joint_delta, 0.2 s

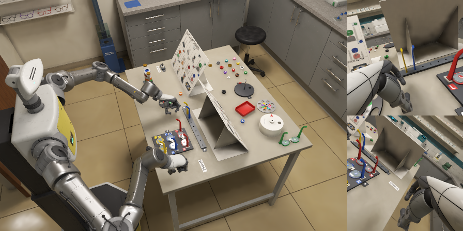R joints 45 74 -63 132 35 -65 72, 570 -269 151, 0 0 -100, 99 12 0, 12, tips 16 31 122, 18 71 123, 7 46 80, -11 43 71. L joints 41 52 -62 100 31 -44 80, 691 205 36, 3 -37 -93, -100 -7 0, 12, tips 16 -31 122, 18 -71 123, 7 -47 80, -11 -44 71. Torso joints 810. Base. Camera 411 -929 1298, 16 65 -74, 95 -31 -7

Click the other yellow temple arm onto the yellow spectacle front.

R500500500500499500500501t500501500i500500500m500500500r500500500 L541489487420572543437500t500500500i500500500m500500500r500500499 B500500500
